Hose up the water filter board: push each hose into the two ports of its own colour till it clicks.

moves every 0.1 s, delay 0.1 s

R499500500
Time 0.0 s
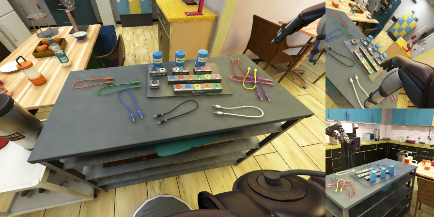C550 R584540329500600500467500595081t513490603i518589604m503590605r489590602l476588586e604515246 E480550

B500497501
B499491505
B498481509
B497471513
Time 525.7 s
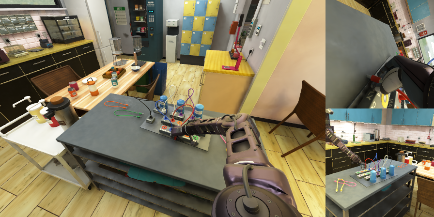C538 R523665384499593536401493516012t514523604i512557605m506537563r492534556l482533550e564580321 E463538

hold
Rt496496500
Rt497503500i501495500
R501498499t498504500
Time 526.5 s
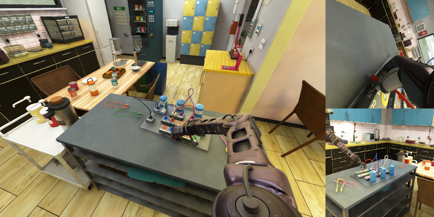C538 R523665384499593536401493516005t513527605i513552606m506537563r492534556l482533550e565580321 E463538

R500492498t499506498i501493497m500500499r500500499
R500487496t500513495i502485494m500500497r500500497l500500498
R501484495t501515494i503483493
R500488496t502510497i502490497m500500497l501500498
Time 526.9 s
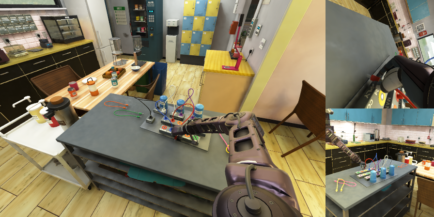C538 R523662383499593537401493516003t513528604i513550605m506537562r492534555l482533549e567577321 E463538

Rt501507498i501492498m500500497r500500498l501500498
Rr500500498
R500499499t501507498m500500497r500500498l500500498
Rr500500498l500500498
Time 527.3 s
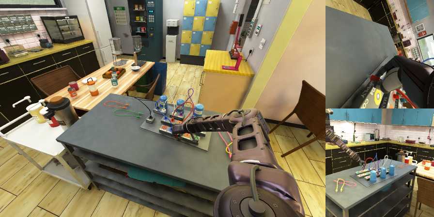C538 R524659382499593537401493516003t513528604i513550606m506537558r492534552l483533547e568574321 E463538

Rt502510497i502489496m500500497r500500498
Rt502511496i502488495r500500498l500500498
Rm500500498r500500498l500501498
Rt501513496i502487496m500500498
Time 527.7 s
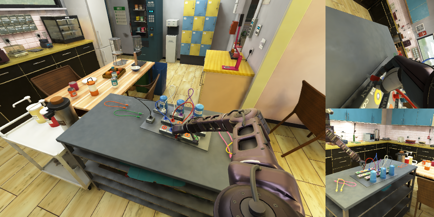C538 R524659382499593536401493516003t514528604i513550605m506537555r492534550l482533545e568574320 E463538

R498498499501501499500i502488496r499501499
R496492499503505499500
R493487500505509498500
R488483501508512497500
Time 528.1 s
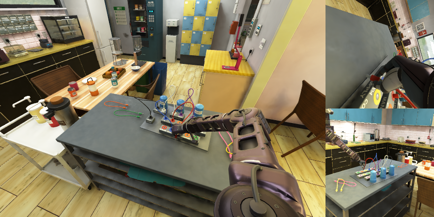C538 R523658382501592538402494518003t513528604i513550605m506537553r492534548l482534543e569573320 E463538

R483482503509515496500i502487495r500501499l500501499
R479485505510516496500
R477490507510516495500t502515495i503485494r500501499
R477495509509516494500t502513496i502488496r500501499
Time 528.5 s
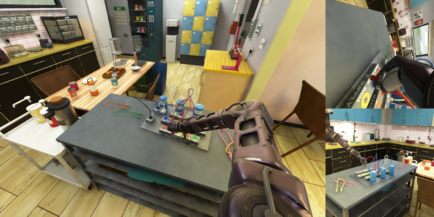C538 R517651385514587548407495537003t513528604i513549605m506537553r491535547l482535543e567567322 E463538

R477498511508516493500
R478500513508515493500i502487495e467512511
R480501516508515493500t501514495i502485494
R484502518508516492500t502517494i503482493
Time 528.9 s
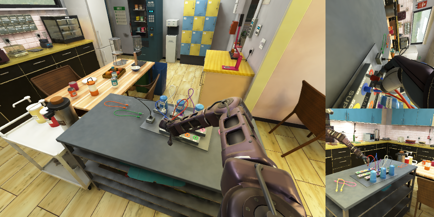C538 R509650390533578552418497557003t514528604i513550606m506537553r492536547l482535542e555569328 E463538

R488502520508516492500t502520492i503480491
R493502522507515492500t503523490i505478489
R497503521506514492500t503525489i504475488
R500502516504511494500t504527488i504474486
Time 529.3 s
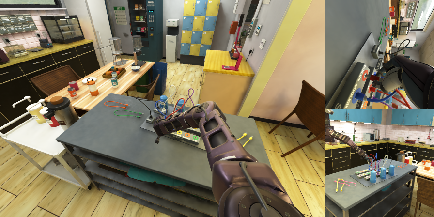C538 R505651400556567549435499576002t514529604i514549605m506537553r492536547l482535542e534577330 E463538

R502502510503507496500i505474487
R502500504502503498500t503522491i504478490m500501499
R501499500501501499500t501514495i502486495r500501500
Rt501512496i502488495
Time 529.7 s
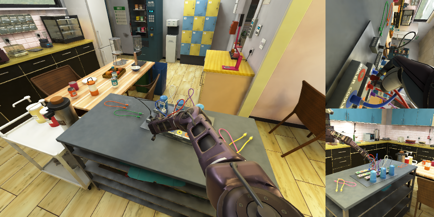C538 R505652404564562546442500581002t514529604i514549605m506537553r492536547l482535542e529580329 E463538

Ri502487495
hold
hold
hold
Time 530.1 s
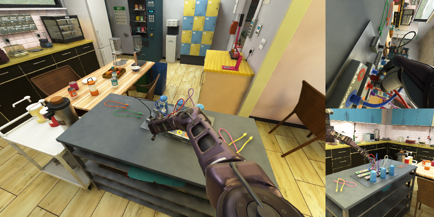C538 R505651404564562546442500581003t514528604i513550605m506538552r492537547l482535542e529580330 E463538

hold
R500500498501500498500
R499502497502500496500
R498504497502500494500
R498504497503500493500
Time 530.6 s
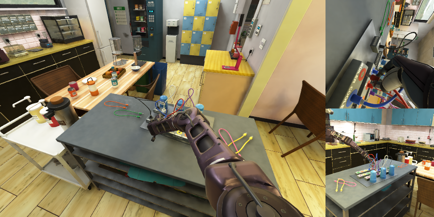C538 R505652403566559547442501581003t514528604i513550605m506538552r492537547l482535542e528581329 E463538

R499503497503500493500
R499502497502500495500
R500502498501500497500
R500502498
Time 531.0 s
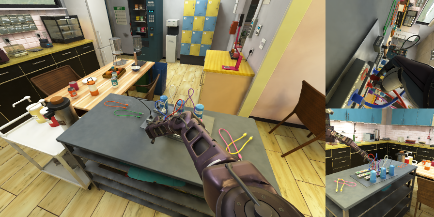C538 R505654403571551548442504581003t514528604i513550605m506538552r492537547l482535542e524584328 E463538

R500503499
R500503499
R500501499497500504500
R500500499495500507500
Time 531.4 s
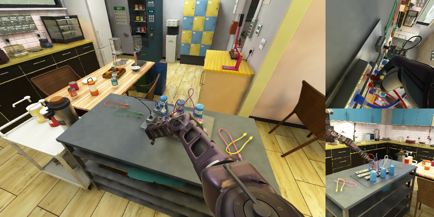C538 R505655403571552548442504581003t514528604i513550605m506538552r492537547l482535542e523585327 E463538

R501500500494500509500
R501500499494500509500
R500500499t502514495i503486495
Rt502517494i503483493
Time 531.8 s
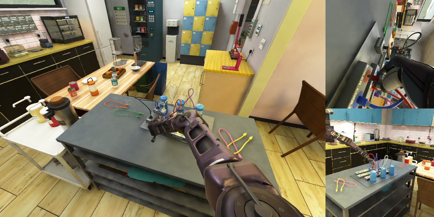C538 R505656403564564543442503581003t513528604i513550605m506538552r492537547l482535542e527582329 E463538

Rt502519493i503480492
Rt503522491i503478490
Rt504524489i504475488
Rt504526488i503473486
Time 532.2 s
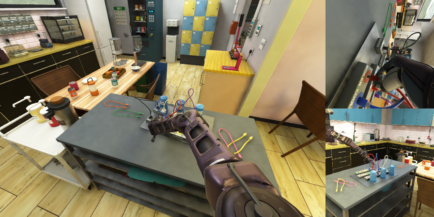C538 R505656403564564543442503581002t513529604i515550606m506538552r492537547l482535542e528582329 E463538

R501500499499501500500t505528486i505471484
R503501500499501501500t505529485i505470483
R503503501499500502500
R503505500
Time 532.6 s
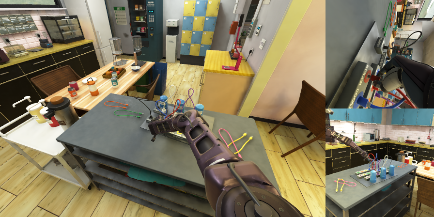C538 R505656404563565542442504582002t513530604i513550605m506538552r492537547l482535542e528582329 E463538

R502508499
R501508499
R501508498
R502510498
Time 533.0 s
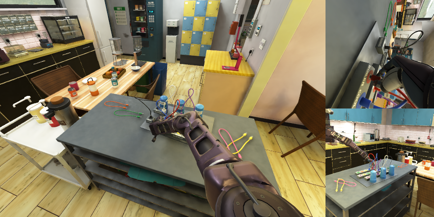C538 R506658404563566542442503581002t512530604i513550606m506538552r492537547l482535542e528584329 E463538

R502512498
R503514498t507528486
R503514498t505528486
R503511499
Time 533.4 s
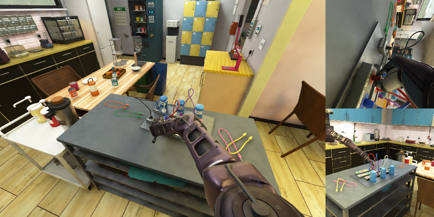C538 R506660404562565543442502581001t511531603i513551606m506538552r492537547l482535542e526586329 E463538

hold
hold
hold
R501502499t506526487i506470484
R499496499t506523489i506472486
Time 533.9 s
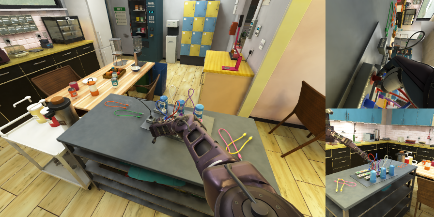C538 R506659404562566543442502581001t510531603i513551606m506538552r492537547l482535542e527586329 E463538

R499496500t505522490i505474487
Rt503521491i505475489
Rt502519493i504479491
R500498498t500512496i502486495
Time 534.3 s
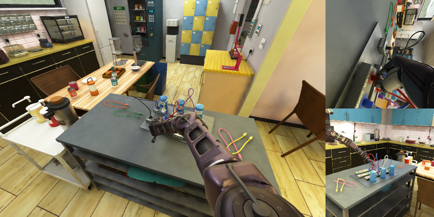C538 R505659403562566542442503581002t512529604i513550606m506538552r492537547l482535542e527585328 E463538

Rt501514495i503484494
Rt501517494i503482493
Rt501514495i503486495
Rt500505499i501495499
Rt500499500i500501500
Rt500496500i499503500
Rt500495500i499504500
Rt500493500i499506499m500499504r500498503l500499503
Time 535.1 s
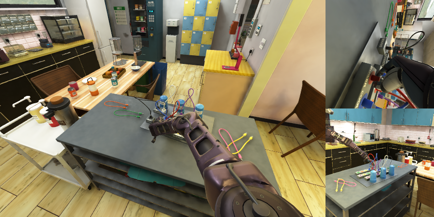C538 R505659403563566542442504581006t512527604i513553606m506538552r492537547l482535542e527584328 E463538

Rt500495500m500497505r500499503
Ri500502499m499500506r500498506l500498505
R499499498t500498500i500502500m499500505r500500504l500499502
R496496494m500500505
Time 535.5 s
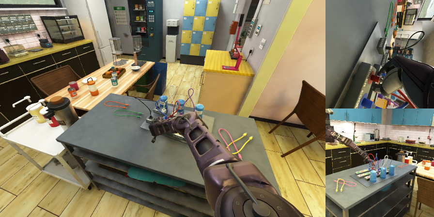C538 R505658403563566542442504581013t512521604i512558605m506536557r492535550l482534545e527584328 E463538

R493492488m500499503r500500502l500500501
R487485480t501499500m500500502
R483477473499499501500
R480469470498498503500m500501501r500500501l501500501
